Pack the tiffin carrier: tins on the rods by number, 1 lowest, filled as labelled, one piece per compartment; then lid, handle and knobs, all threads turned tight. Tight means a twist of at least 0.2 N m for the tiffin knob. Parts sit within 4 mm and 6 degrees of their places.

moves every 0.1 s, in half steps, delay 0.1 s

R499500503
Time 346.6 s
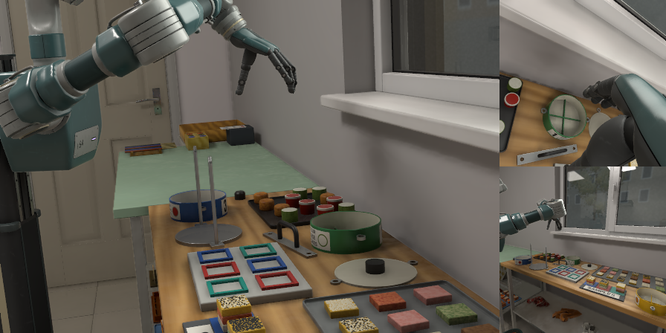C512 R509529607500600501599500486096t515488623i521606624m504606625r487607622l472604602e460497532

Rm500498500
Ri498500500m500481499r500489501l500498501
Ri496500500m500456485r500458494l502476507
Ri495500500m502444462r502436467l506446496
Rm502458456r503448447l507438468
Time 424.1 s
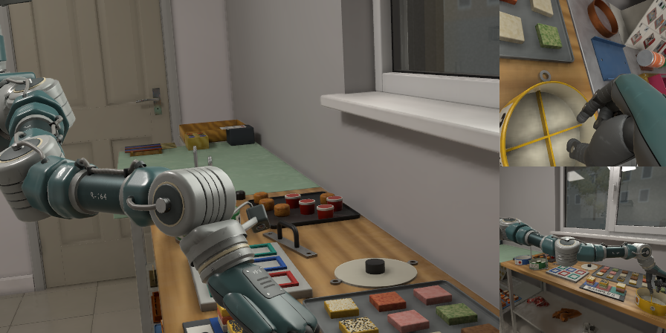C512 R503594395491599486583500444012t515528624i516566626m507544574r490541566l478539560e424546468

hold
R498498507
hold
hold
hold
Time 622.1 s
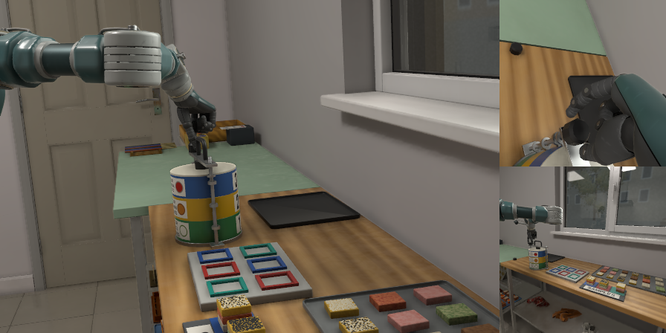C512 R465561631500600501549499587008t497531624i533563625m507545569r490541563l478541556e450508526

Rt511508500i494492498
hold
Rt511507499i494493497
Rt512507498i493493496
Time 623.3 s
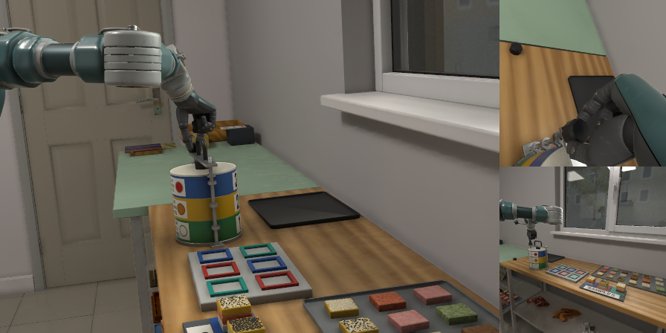C512 R465561631500600501549499587015t514526625i515566625m507545569r490541563l478541556e450508526

Rt495497500i505503500
Rt488501500i511499500
Rt484506500i516494500
Rt486509500i514492500
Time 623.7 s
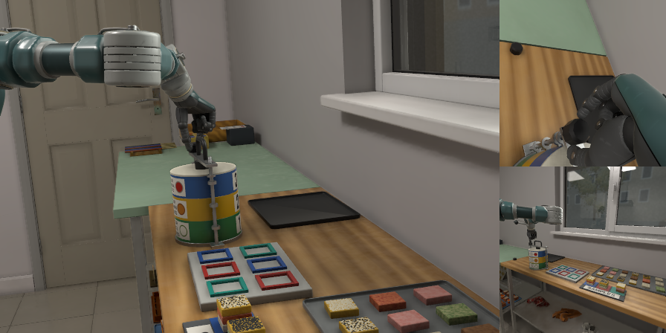C512 R464561631500600501549499587021t509522624i520571625m507545569r490541563l478541556e450508526

Rt494510500i506491500
Rt504512499i498489498
Rt510513499i493487497
Rt512508500i494490497
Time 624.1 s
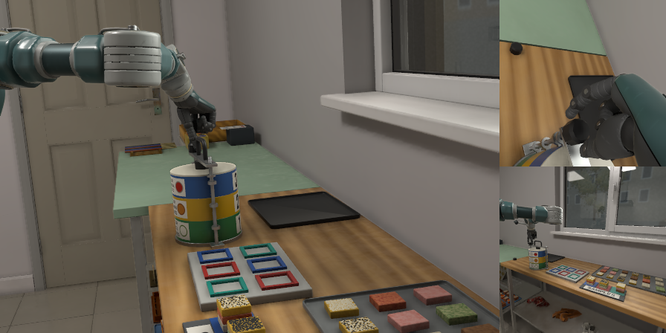C512 R465561631500600501549499587005t497533625i532561625m507545569r490541563l478541556e450508526

Ri494492498
Rt511507499i494492497
Rt512507499i493492497
Rt512508498i492492496
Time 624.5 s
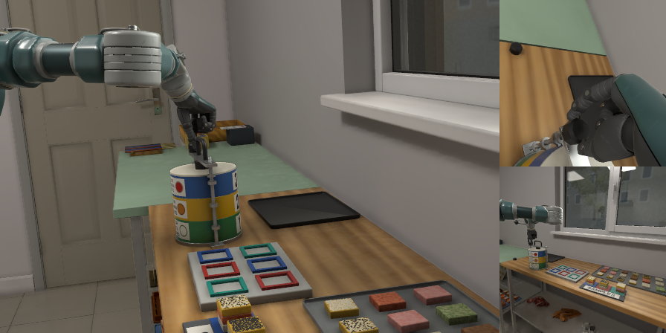C512 R465561631500600501549499587006t501532625i529561625m507545569r490541563l478541556e450508526

Rt513509497i492492496
Rt513510497i493491496
Rt512511496i494490496
Rt511513497i495489497
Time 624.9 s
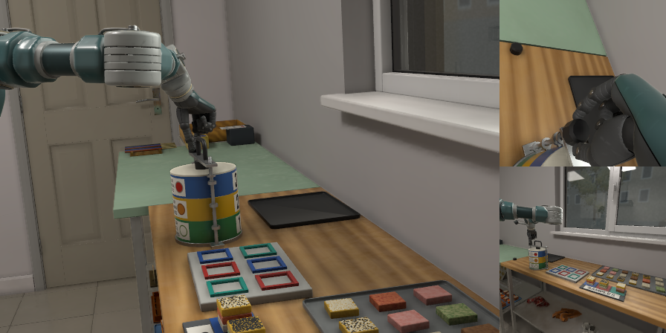C512 R465561631500600501549499587013t507527625i521565625m507545569r490541563l478541556e450508526

Rt505500500i496501500
Rt503497500i498503500
Rt501496500i499505500
Rt498497500i503503500
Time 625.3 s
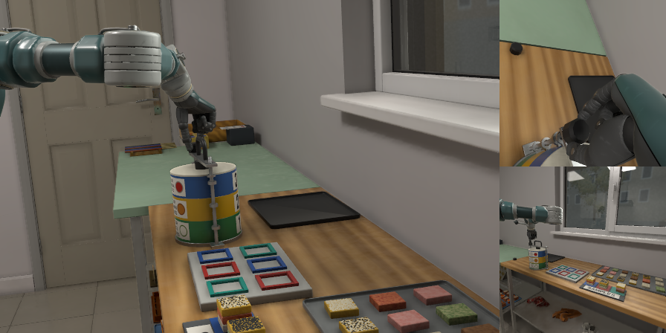C512 R465561631500600501549499587017t514525625i515569625m507545569r490541563l478541556e450508526

R498500501t491500500i509500500
Rt485504500i515496500
Rt484508500i515492500
Rt490509499i509492499
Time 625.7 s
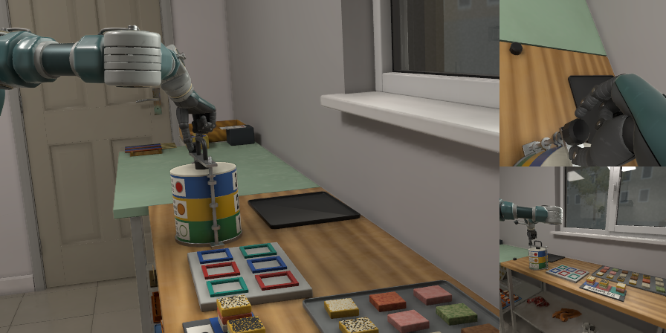C512 R465561631500600501549499587020t506523625i524570626m507545569r490541563l478541556e450508526

Rt500511499i501490498
Rt508513499i494488497
Rt510512499i492487497
Rt511508500i494491498
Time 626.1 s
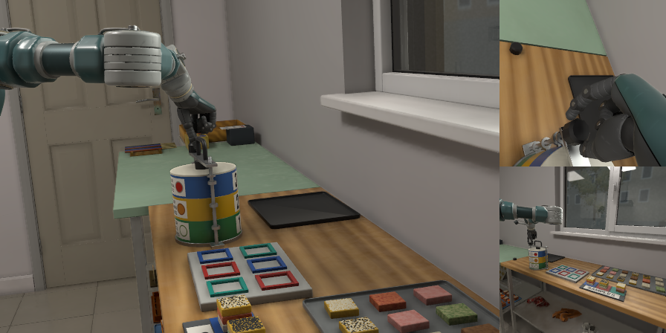C512 R465561631500600501549499587005t498533624i531560624m507545569r490541563l478541556e450508526

Rt511507500i494492498
Rt512507499i494492497
Rt513508498i493492496
Rt514509497i493492496
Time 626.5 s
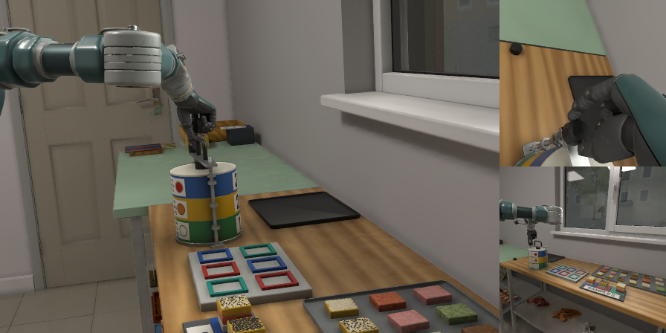C512 R465561631500600501549499587008t501530625i528562626m507545569r490541563l478541556e450508526

Rt514510497i492491496
Rt513511497i493490497
Rt511512497i494489497
Ri497489497
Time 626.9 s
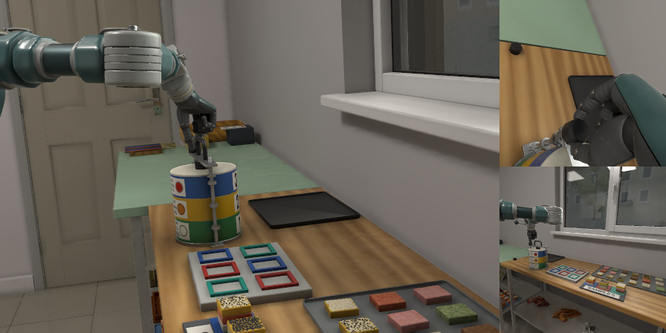C512 R465561631500600501549499587014t510527625i520565625m507545569r490541563l478541556e450508526

Rt502498500i497502500
Rt500495500i499505500
Rt499495500i501505500
Rt494498500i507503500
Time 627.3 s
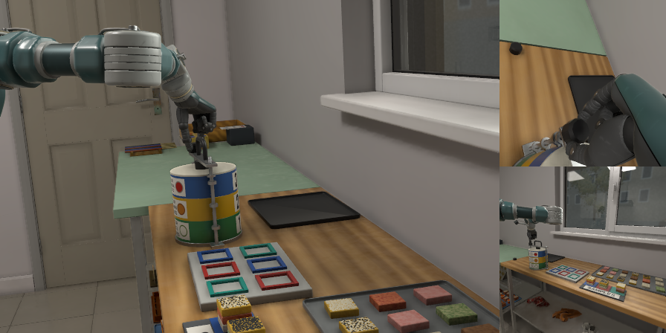C512 R465561631500600501549499587018t514524625i515568625m507545569r490541563l478541556e450508526

Rt487502500i513498500
Rt484507500i516493500
Rt487509499i512491499
Rt496510499i504491499
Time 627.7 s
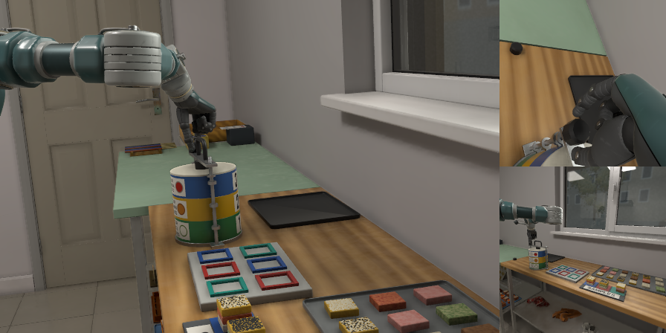C512 R465561631500600501549499587016t500525625i530567626m507545569r490541563l478541556e450508526

Rt505512499i496489498
Rt510513499i493488497
Rt511508500i494491498
Rt511507500
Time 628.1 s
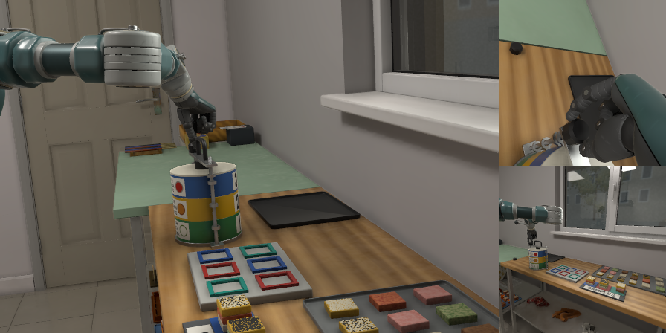C512 R465561631500600501549499587004t499533624i530559625m507545569r490541563l478541556e450508526

Rt511507499i494493497
Rt512508498i493493496
Rt512508497i492493496
Rt512509497i492492496
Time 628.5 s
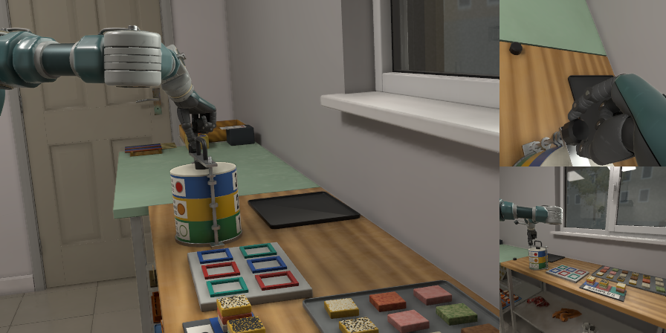C512 R465561631500600501549499587009t504530625i527562625m507545569r490541563l478541556e450508526

Rt512511497i493491497
Rt511512497i494491497
hold
Rt504499499i497502500
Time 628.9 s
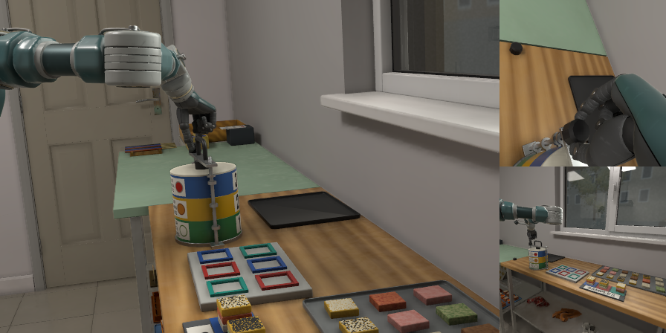C512 R465561631500600501549499587013t511527625i518565625m507545569r490541563l478541556e450508526

Rt502496499i499505500
Rt501495499i500506500
Rt496497500i503504500
Rt489500500i510500500
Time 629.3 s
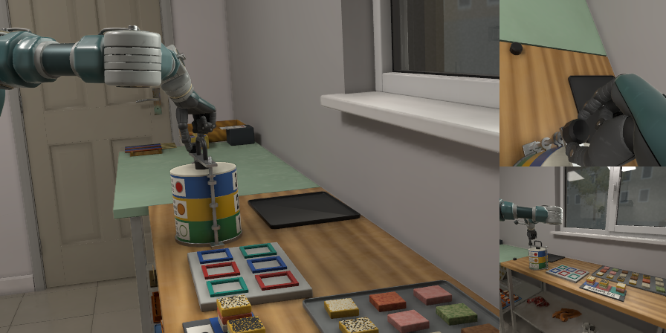C512 R465561631500600501549499587019t515523624i515570625m507545569r490541563l478541556e450508526

Rt484505500i515495500
Rt485509500i515492500
Rt492510500i508491500
Rt501511500i499490499
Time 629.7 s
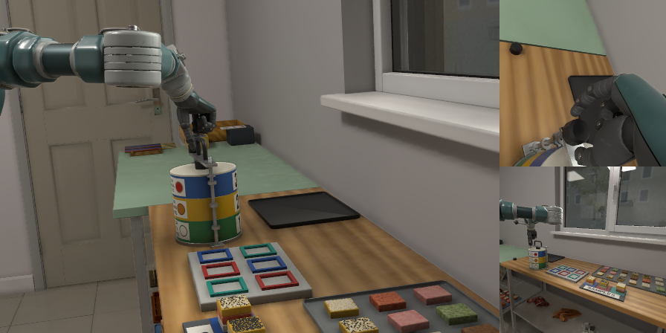C512 R465561631500600501549499587013t497527624i532566625m507545569r490541563l478541556e450508526

Rt509513499i493487497
Rt510512499i492488497
Rt511507500i494492498
Rt511506500i494493497
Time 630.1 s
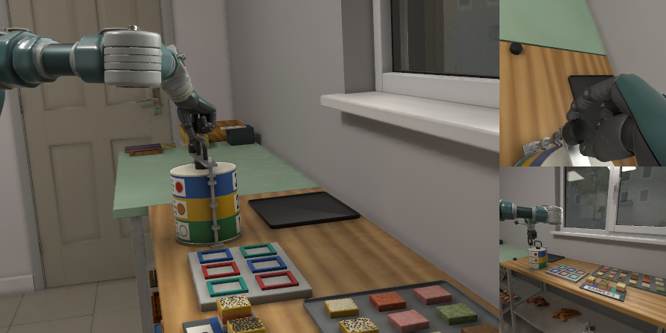C512 R465561631500600501549499587003t499534624i530559625m507545569r490541563l478541556e450508526

Rt512507499i494493497
Rt513508498i494493496
Rt513509497i493492496
Rt513510497i493492496
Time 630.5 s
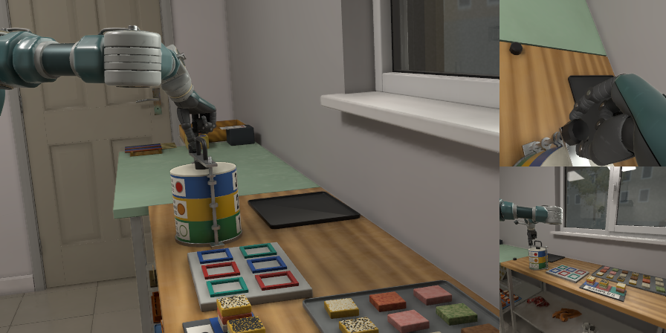C512 R465561631500600501549499587009t503530625i526562625m507545569r490541563l478541556e450508526

Rt512511497i493491497
Rt510512497
Rt509513496
Rt503497499i498503500
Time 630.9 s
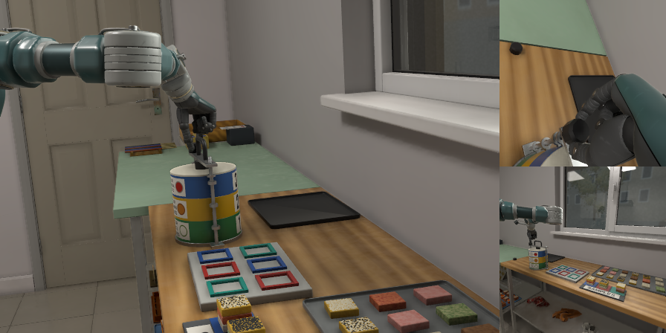C512 R465561631500600501549499587014t512527625i517566625m507545569r490541563l478541556e450508526

Rt501495499i499506500
Rt499496500i501506500
Rt492498500i507502500
Rt486503500i513497500
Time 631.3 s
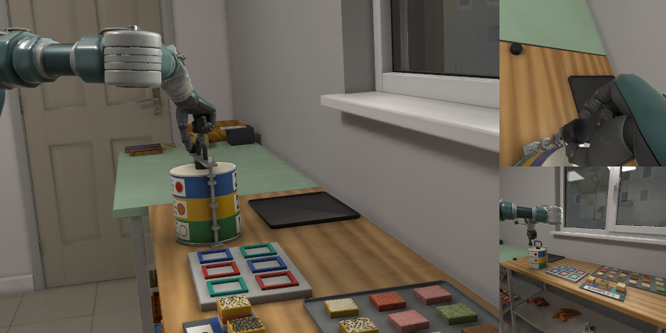C512 R464561631500600501549499587021t514522624i516571625m507545569r490541563l478541556e450508526

Rt484508500i516492500
Rt489509500i511491500
Rt498510500i503491499
Rt506512500i495489498
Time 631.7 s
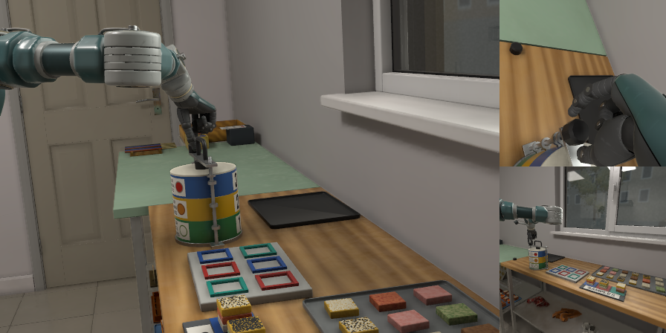C512 R465561631500600501549499587012t497528624i532565625m507545569r490541563l478541556e450508526

Rt510513499i492487497
Rt511508500i494491498
Ri494492497
Rt512507499i494493497
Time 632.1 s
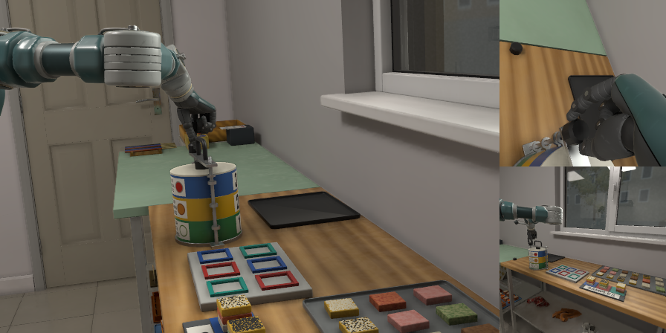C512 R465561631500600501549499587005t499533625i530560625m507545569r490541563l478541556e450508526

Rt512508498i493493496
R496500499t513508497i493492496
Rt513510497i493492496
Rt513511497i494491497
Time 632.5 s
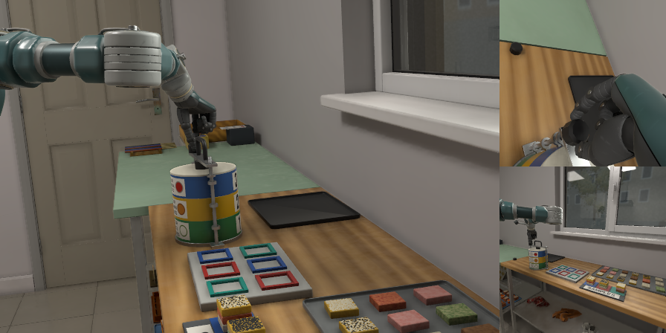C512 R465561631500600501549499587010t504529625i525563625m507545569r490541563l478541556e450508526

Rt512512497i495490497
Ri496489497
Rt504499500i496502500
Rt502496500i498505500
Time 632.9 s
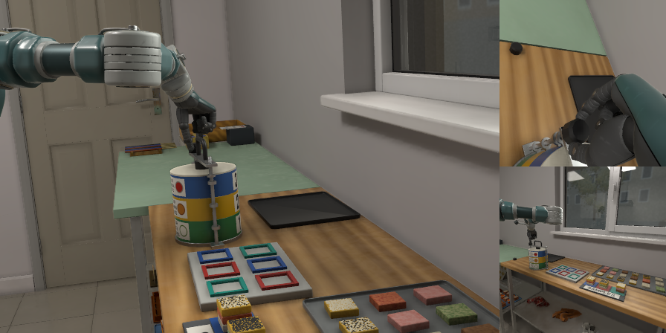C512 R465561631500600501549499587015t512526625i517566625m507545569r490541563l478541556e450508526

Rt501496499i500505500
Rt496497500i505503500
Rt489501500i512499500
Rt484506500i516494500
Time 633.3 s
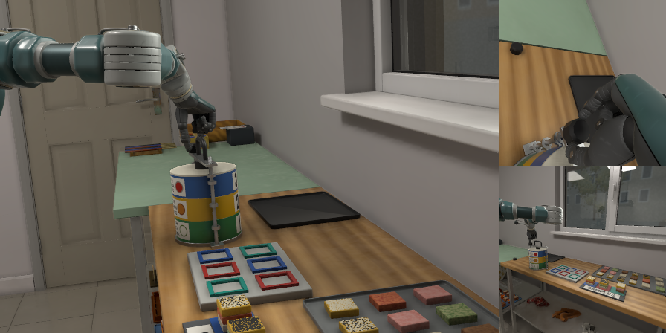C512 R464561631500600501549499587021t513522624i516572625m507545569r490541563l478541556e450508526

Rt485509500i514491500
Rt494510499i506491499
Rt503512499i497489498
Rt510513499i493487497
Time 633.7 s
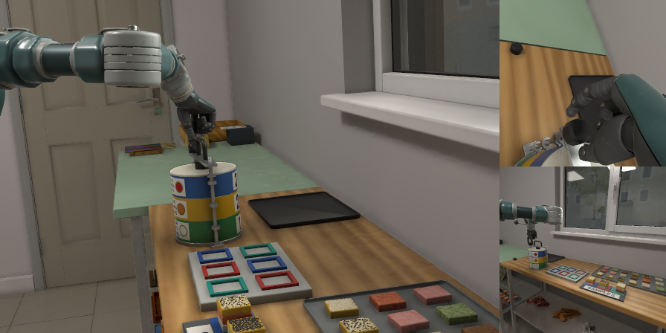C512 R465561631500600501549499587010t496529624i533563625m507545569r490541563l478541556e450508526

Rt511508500i493490497
Rt511507500i494492497
Rt511507500i494492497
Rt512508499i494492497
